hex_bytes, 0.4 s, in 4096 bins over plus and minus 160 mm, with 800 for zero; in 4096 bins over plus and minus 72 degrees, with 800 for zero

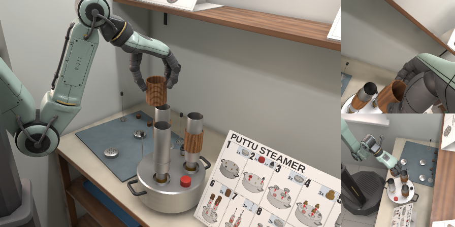R -33 334 773, 14 99 7, 92 -16 36, 51, tips 19 22 148, 28 91 150, 5 93 149, -16 86 146. Base. Camera 752, 2 49 87, 100 -3 0

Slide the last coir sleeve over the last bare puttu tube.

5B87EE96781C7F87F6AF6800800800800800800800800800800800800800800800
